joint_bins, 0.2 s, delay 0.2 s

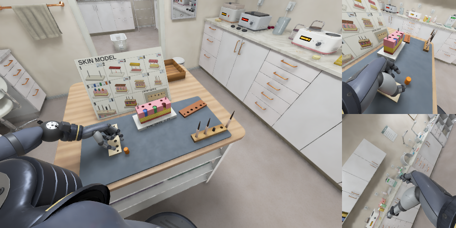R joints 62 102 -16 142 -137 101 -16, 375 -474 523, 98 -20 0, -20 -97 -11, 96, tips 15 -12 123, 21 106 124, 4 106 125, -13 107 122, -28 104 102. L joints 98 122 -126 120 134 -39 -24, 297 367 62, -1 -72 -70, -100 2 0, 20, tips 15 -23 124, 15 -71 125, 7 -43 74, -10 -40 66, -21 -39 59. Torso joints 696. Base. Head 25 47. Camera 123 34 558, 62 29 -73, 42 -91 0

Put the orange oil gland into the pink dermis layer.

128 128 128 128 128 128 128 255 128 128 128 128 128 128 128 128 128 128 128 128 128 128 128 128 125 119 132 126 138 127 52 128 128 128 128 128 128 128 128 128 128 128 128 128 128 128 128 128 128 128 128 128
